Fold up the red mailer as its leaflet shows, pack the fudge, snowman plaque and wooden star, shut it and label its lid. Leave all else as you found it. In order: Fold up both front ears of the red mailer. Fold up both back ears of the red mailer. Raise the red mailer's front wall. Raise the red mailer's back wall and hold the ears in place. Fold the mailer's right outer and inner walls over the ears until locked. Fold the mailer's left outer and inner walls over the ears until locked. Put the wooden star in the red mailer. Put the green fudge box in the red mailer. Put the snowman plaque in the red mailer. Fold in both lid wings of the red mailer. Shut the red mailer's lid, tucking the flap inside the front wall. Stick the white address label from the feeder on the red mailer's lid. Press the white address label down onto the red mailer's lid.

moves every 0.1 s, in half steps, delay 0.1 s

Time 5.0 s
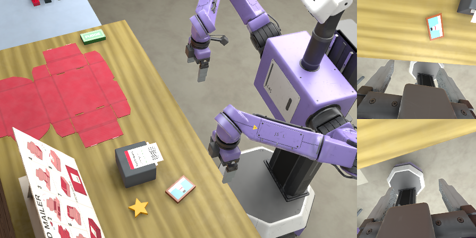C551 R532774530500600500465500594094e556721611 L547766421500600500466500594094e628711397

R500502500 L500502500
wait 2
Re498494500 L500504500e500494498
R500504500e496490501 Le499490496
Re494486501 Le499484494
Re494482501 Le499482492
Re492480501 Le497478493
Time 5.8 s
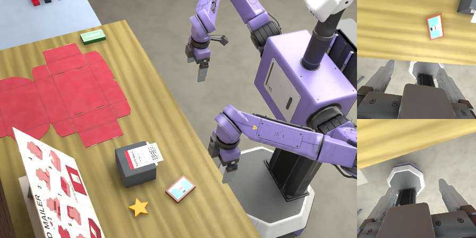C551 R532774530500600500465500594094e556720611 L547766421500600500466500594094e627710397

Re492476501 Le496476491
Re490474502 Le496472491
Re490470502 Le496470489
Re488468502 Le494466489
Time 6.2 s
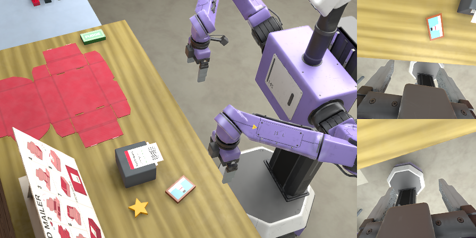C551 R532774530500600500465500594094e554716611 L547766421500600500466500594094e627705395

Re488466500 Le494464489
Re488464500 Le492462489
Re488462500 Le492462489
Re487462498 Le492460489
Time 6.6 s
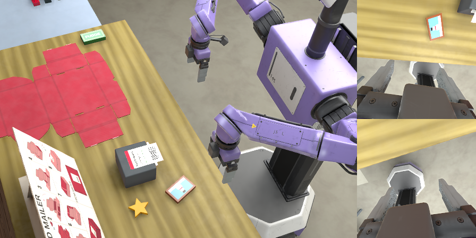C551 R532774530500600500465500594094e552710611 L547766421500600500466500594094e625700393

Re486462499 Le490460490
Re485460497 Le490460490
Re485460497 Le488460490
Re485458495 Le488458492
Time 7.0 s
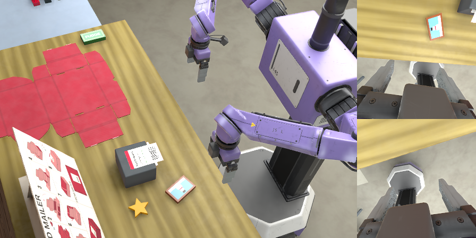C551 R532774530500600500465500594094e550704611 L547766421500600500466500594094e624694392

Re485458495 Le486458492
Re484458493 Le486458492
Re484458493 Le486458492
Re484458493 Le484460493
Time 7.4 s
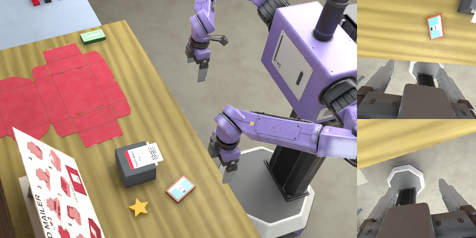C551 R532774530500600500465500594094e547697610 L547766421500600500466500594094e621687390

Re484458491 Le485460495
Re484460491 Le485462495
Re486464490 Le487464496
R500500500e488468492 Le487468496
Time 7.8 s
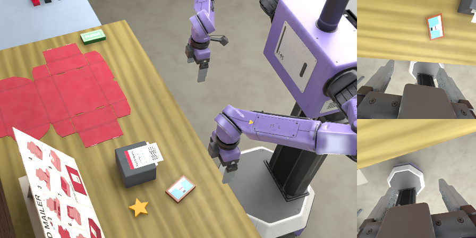C551 R532774530500600500465500594094e545691608 L547766421500600500466500594094e619681390

Re491472494 Le489472498
Re491476494 L500500500e491476498
Re493480495 Le493480497
hold
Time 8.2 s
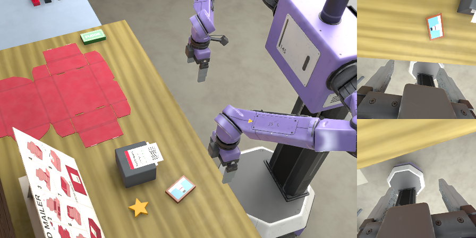C551 R532774530500600500465500594094e543687607 L547766421500600500466500594094e617677389

R500500500e495488497 L500500500e496488499
hold
hold
hold
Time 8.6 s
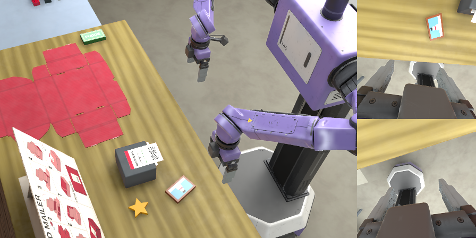C551 R532774530500600500465500594094e542686606 L547766421500600500466500594094e616676389

hold
B500500499
B501500495
B501500486
B502500475
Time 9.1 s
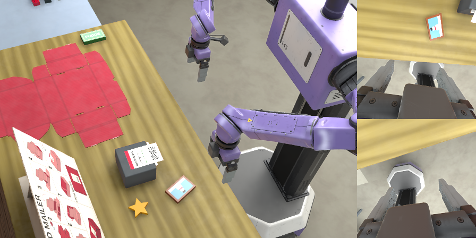C551 R532774531500600500466500594094e543686607 L546766421500600500466500594094e614676389

B503500464
L499500504 B505500455
R498502502 B505500446
R498502502 B506500438
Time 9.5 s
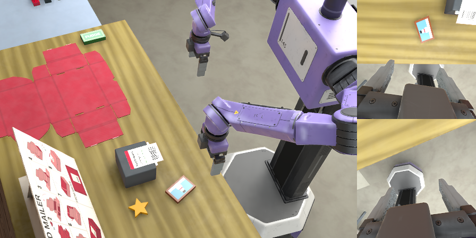C551 R533774541500600500476500597094e553686617 L536766431500600500476500597094e598676392

B506500431
R503502504 L500502502 B507500425
B508499419
B509499415
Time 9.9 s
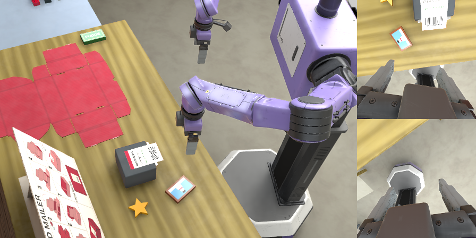C551 R538774560500600500495500600094e574686631 L519766451500600500495500600094e572676402

L498502502 B509499412
B508499412
B508499411
B508499412
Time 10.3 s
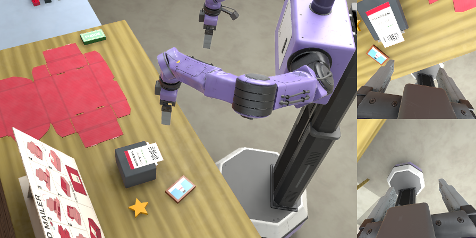C551 R549774582500600500519500598094e601686643 L504766481500600500519500598094e543676421

B508499413
B508499417
B508499422
B507499428
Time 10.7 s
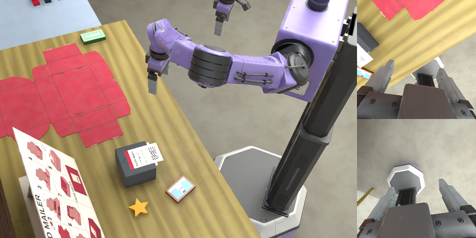C551 R564774600500600500542500591094e628686647 L497766513500600500542500591094e521676444

B506499434
B505499441
R500500498 L502500498 B505499450
B504500459
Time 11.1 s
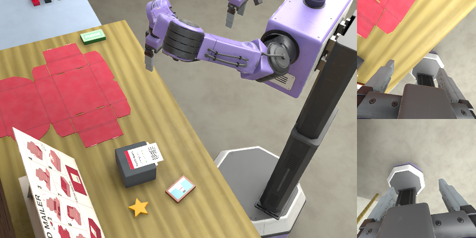C551 R578774611500600500557500582094e649686646 L497766537500600500557500582094e509676464

L499502496 B503500469
R498502498 B502500479
B501500489
R498502498 L499502496
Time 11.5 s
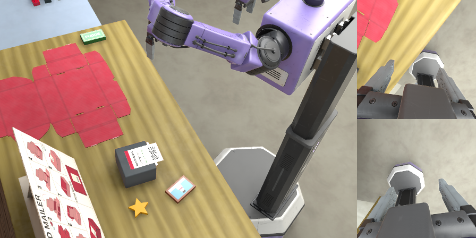C551 R585774615500600500564500577094e656686644 L498766547500600500564500577094e505676472

hold
hold
hold
hold
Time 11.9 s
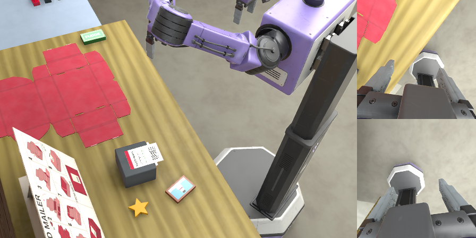C551 R585774615500600500564500577094e656685644 L498766547500600500564500577094e505676472

hold
B503500504
B509500512
B518500525
B526501538
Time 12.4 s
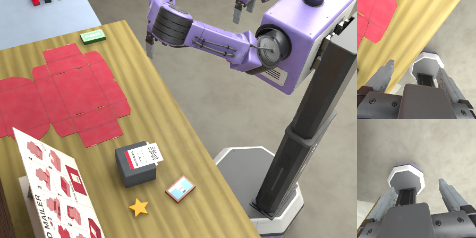C551 R582774615500600500562500578094e650685647 L496765546500600500563500578094e504676470

R492504501 L494506501 B535502550
L494506499 B542502560
B549503567
L497504496 B554504575
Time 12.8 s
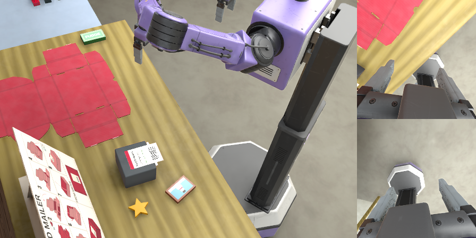C551 R557774617500600500551500586094e617685659 L482766537500600500551500586094e499676462

B558505581
B560505584
R497502496 B562505585
B562505585
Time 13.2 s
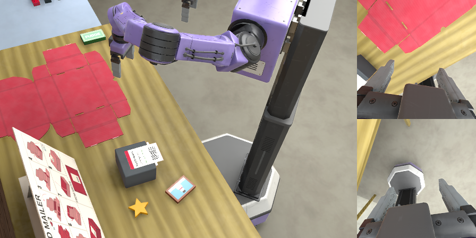C551 R516774612500600500530500595094e564685666 L461766517500600500531500595094e496676447

B561505584
B559505581
B555504575
B550504568
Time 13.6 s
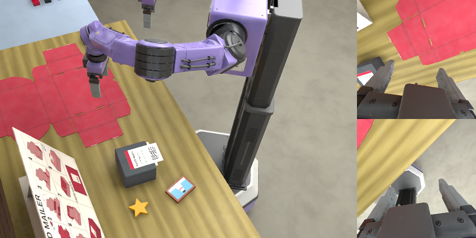C551 R477774598500600500508500600094e512685662 L445766493500600500508500600094e495676433

B544503560
R504500501 B538503550
B529502538
L503500504 B521501528
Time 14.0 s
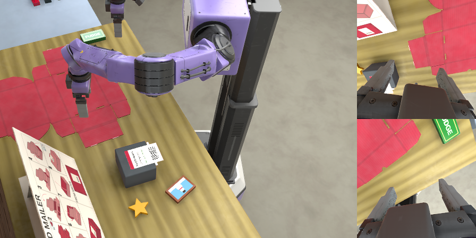C551 R453774584500600500493500600094e484685654 L438766475500600500493500600094e496676425

R505502503 B512501515
R505500505 L503498506
hold
hold
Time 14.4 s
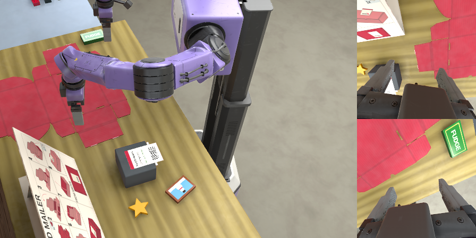C551 R446774579500600500488500599094e473685651 L435766469500600500488500599094e495676423

hold
hold
hold
hold
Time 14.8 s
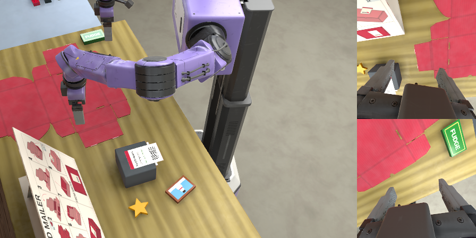C551 R446774579500600500487500599094e473685651 L436766469500600500488500599094e496676423

hold
R477524519500490500476 L529526523500492500481 B500500500
R449546534500480500460 L554550547500484500462
R426568551500472500460 L578574567500478500500e477494521
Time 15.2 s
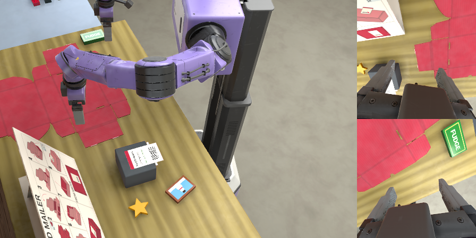C551 R445775580500600500485500599094e473687651 L437767470500600500486500599062e495675423

R417574558500470500460 L584578578500476500482e468498526
R418576560500468500460 L588580579500474500500e460502534
R417576558500468502460 L590580579500474500481e451502542
R417574556500468502460 L592582576502474500500
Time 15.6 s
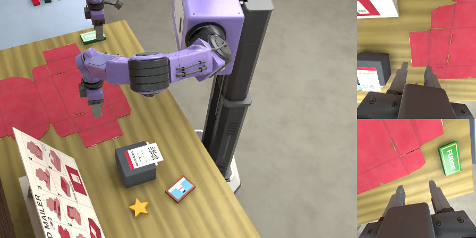C551 R432786588501600500470500595036e471693651 L450779482500600499473500596024e489675428

R421570554500470502479 L590582577502474500481
R441552542500476502500 L590582577502474500500e431518574
L585576573502476500500e433528576
L565556555502482500500
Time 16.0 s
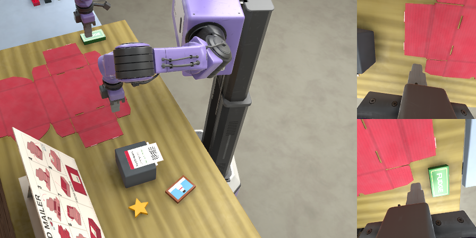C551 R421796596500600500455500589000e468697649 L464792494500600499460500592000e478677440

R498504500
hold
hold
hold
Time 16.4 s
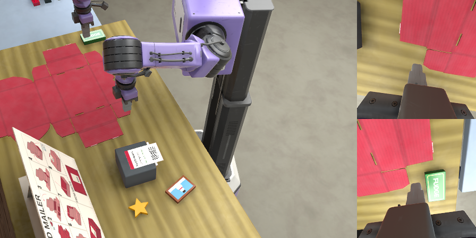C551 R420797597500600500454500589000e468698649 L471797499500600500454500589000e475679444

hold
hold
hold
L500504500
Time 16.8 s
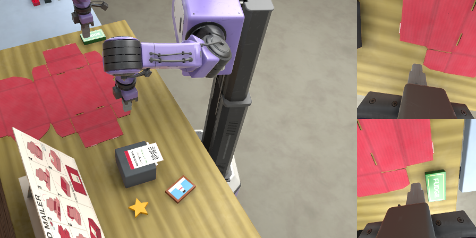C551 R420797597500600500454500589000e468698649 L471797499500600500454500589000e475680444

hold
hold
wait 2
Le503516485
Le510544455
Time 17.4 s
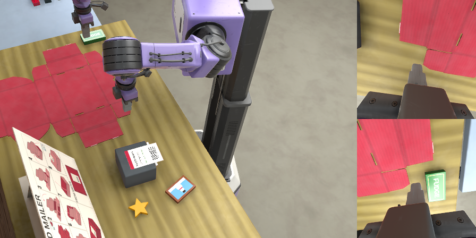C551 R420797597500600500454500589000e468698649 L470797499500600500454500589000e475680444

Le519576429
Le527596418
Le534604420
R500502500 Le538604430
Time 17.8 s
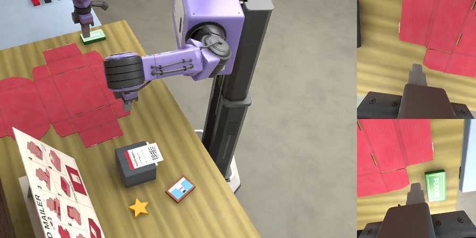C551 R420797597500600500454500589000e468698649 L471797500500600500454500589000e478693432

Le539604440
Le542600451
Le544600461
Le545598469
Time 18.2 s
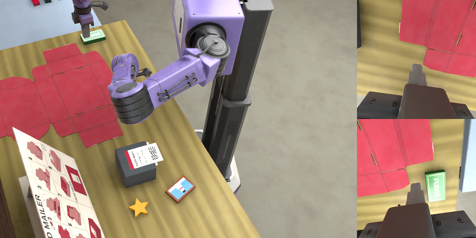C551 R420797597500600500454500589000e468698649 L470797500500600500454500589000e484709424

Le544588475
Le532562486
hold
hold
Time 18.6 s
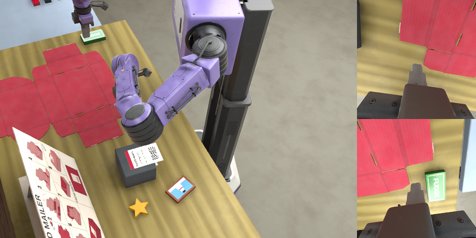C551 R420797597500600500454500589000e468698649 L470797499500600500454500589000e489719421

hold
hold
hold
R502502500e508520511
Re514540518
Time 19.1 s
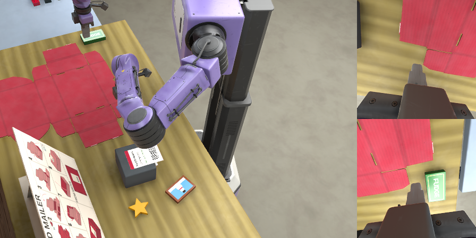C551 R420797597500600500454500589000e468698649 L470797499500600500454500589000e490721421

Re519554523
Re523558522 Le500500500
Re520560519
R500502500e524558518
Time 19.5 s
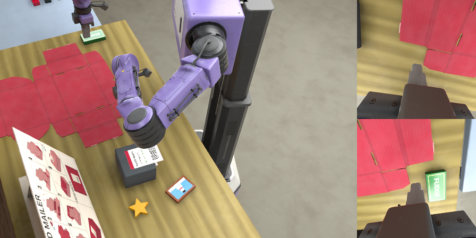C551 R420797597500600500454500589000e471706653 L470797499500600500454500589000e490721421

Re521560512
Re523564512
Re522552510
Re520548506
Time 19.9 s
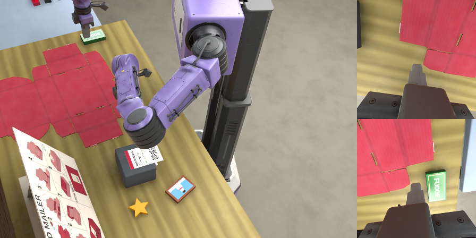C551 R420797597500600500454500589000e474715655 L470797499500600500454500589000e490721421

Re515538503
hold
hold
hold
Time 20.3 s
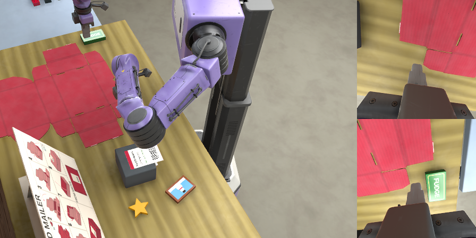C551 R420797597500600500454500589000e476720655 L470797499500600500454500589000e490721421

hold
R500534498 L498534502
R501566494 L495566507e495536515
R503596493 L496596509e492550524
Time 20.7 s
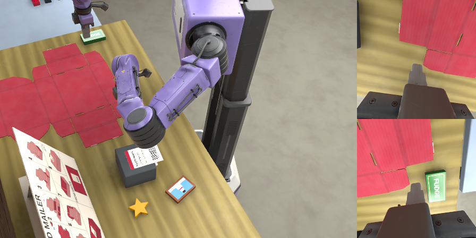C551 R420801597500600500454500589000e475721654 L470801500500600500454500589000e490722421

R503602493 L493602507e495554525
R501582496 L497582505e498542521
R502556498 L498556502
R502534498 L500534502
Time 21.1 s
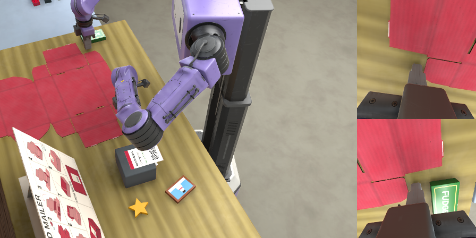C551 R420814596500600500454500589000e474726651 L469814501500600500454500589000e489730425

R502522500 L500522500
R502522500
hold
hold
